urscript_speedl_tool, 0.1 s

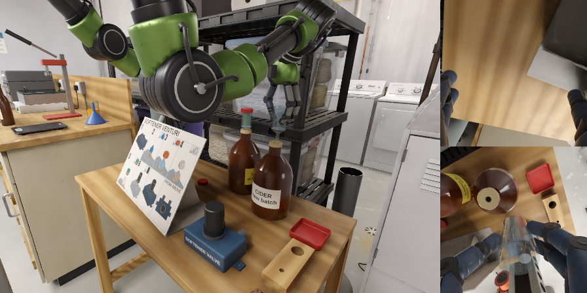R 161 118 606, 0 100 -2, 47 -1 -88, 29, tips 0 -22 144, 12 24 147, -12 24 146. L -222 270 977, 0 100 0, -54 0 -84, 126, tips 0 75 145, 12 -74 147, -12 -74 147. Base. Camera 453, 0 32 95, 100 -1 0

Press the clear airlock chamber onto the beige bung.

speedl(in_tool([0.060, -0.084, 0.009, 0.00, 0.00, 0.00]), a=5) # right
rq_move(227) # right
set_thumb([0.000, -0.001, 0.011]) # right
set_index([0.000, 0.000, 0.000]) # right
set_middle([0.000, 0.000, 0.000]) # right
speedl(in_tool([0.000, 0.000, 0.000, 0.00, 0.00, 0.00]), a=5) # left
rq_move(0) # left
set_thumb([0.000, 0.000, 0.000]) # left
set_index([0.000, 0.000, 0.000]) # left
set_middle([0.000, 0.000, 0.000]) # left
set_base([0.000, 0.000, 0.00])
